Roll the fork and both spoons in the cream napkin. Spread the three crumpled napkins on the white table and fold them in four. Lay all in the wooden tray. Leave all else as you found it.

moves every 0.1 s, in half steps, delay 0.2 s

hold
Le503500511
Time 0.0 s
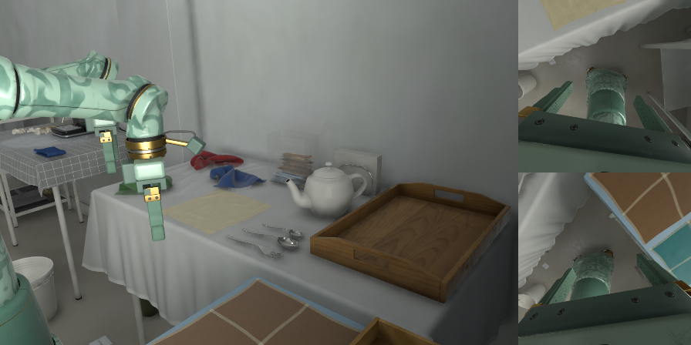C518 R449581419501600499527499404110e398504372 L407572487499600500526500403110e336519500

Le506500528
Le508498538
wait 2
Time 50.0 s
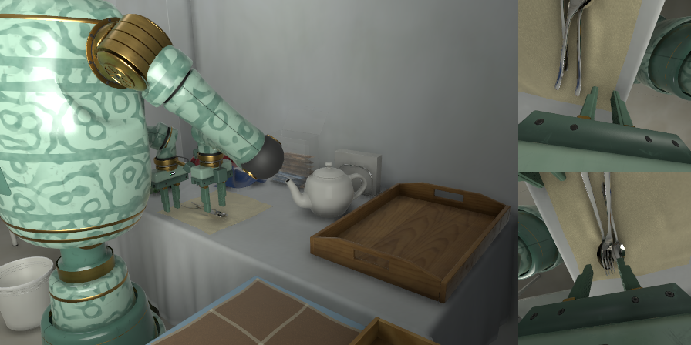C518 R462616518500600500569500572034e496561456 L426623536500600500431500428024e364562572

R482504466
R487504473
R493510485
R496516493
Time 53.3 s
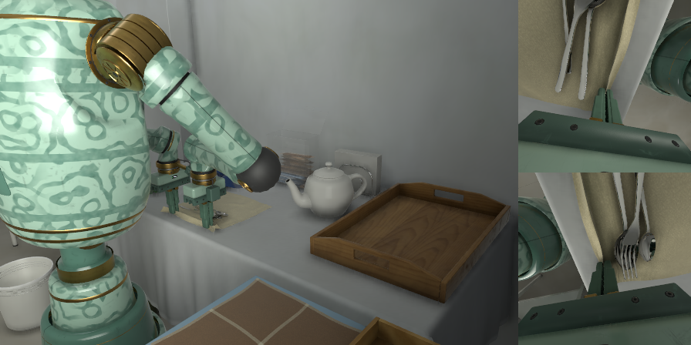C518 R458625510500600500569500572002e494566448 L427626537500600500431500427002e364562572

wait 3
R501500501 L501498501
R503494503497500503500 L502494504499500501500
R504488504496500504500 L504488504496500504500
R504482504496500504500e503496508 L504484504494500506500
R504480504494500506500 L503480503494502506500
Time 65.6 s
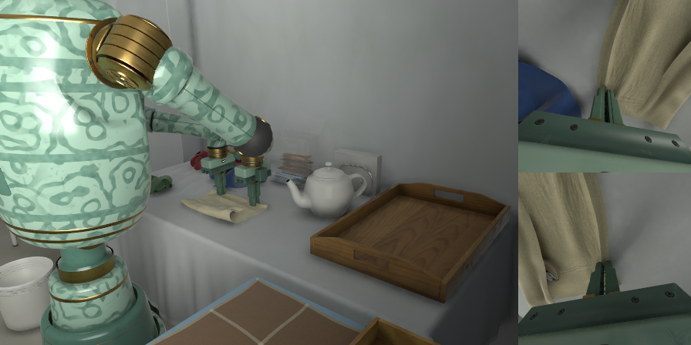C518 R490625545500600500569500572002e491555475 L460626571500600500431500428002e390554571

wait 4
R498498496 L496500499500500500500
R496494493500500500500 L496494496501500499500
R494484492503500497500 L493484493503500497500
R493474490504500496500 L490474490504500496500
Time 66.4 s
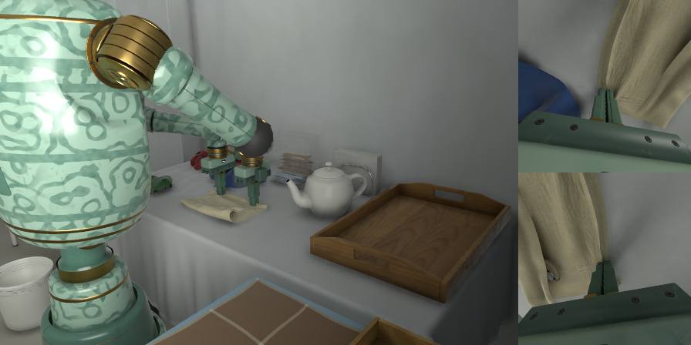C518 R489625545500600500569500572002e491555475 L460626571500600500431500428001e390554571

R490470487504500496500 L488470489504500496500
R490470487504500496500 L488468489504500496500
R488472486504500496500 L488470489504500496500
R488476486506500494500 L487474488506500494500
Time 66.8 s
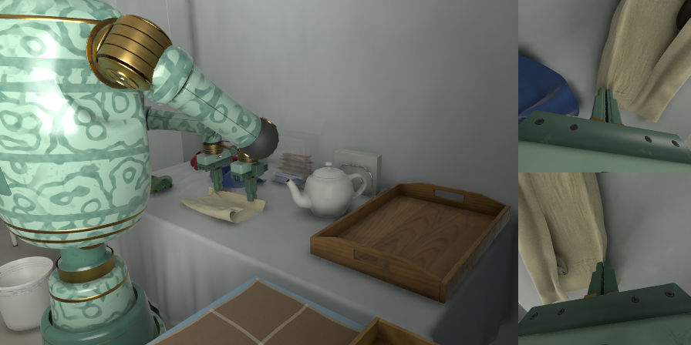C518 R488620543503600503569495572002e494555471 L458621569504600503431505428001e386553573

R488478486506500494500 L487478485507500496500
R486480486507500493500 L486480486508500494500
R484482485508500491500 L487482485508500491500
R483482483510500490500 L483484483510500490500
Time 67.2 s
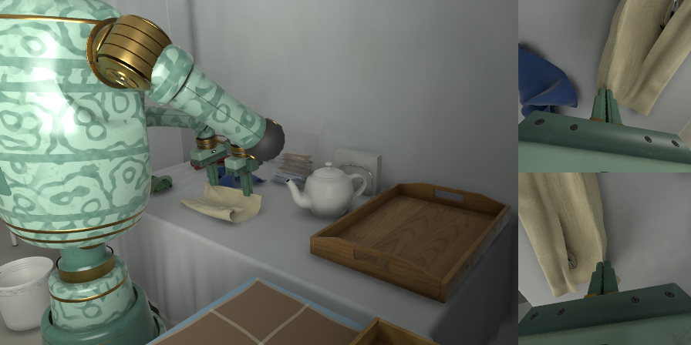C518 R485614540508599508569489572002e498555466 L456615566508599508431511428001e381552576

R484482482510500490500 L483484481511500491500
R483486481513500490500 L481486482511500491500
R483490481513500490500 L483490481510500490500
R483494481510500490500 L481494482511500488500
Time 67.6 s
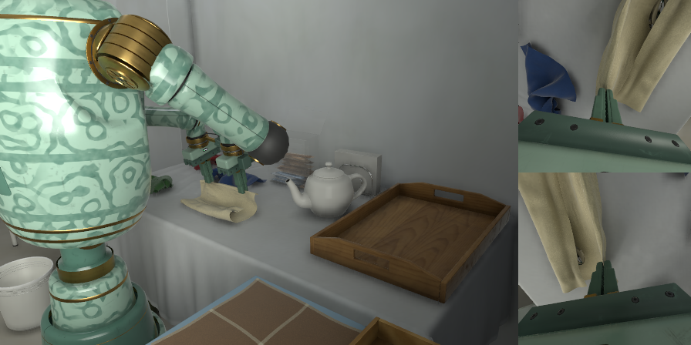C518 R482611537515598515567479571002e499556462 L452612563515598516432522430001e376553578

R483496481510500490500 L480496481513500490500
R478500479511500488500 L478500479511500491500
R477500475511500488500 L478502476513500490500
R477498475511500488500 L477502475511500488500
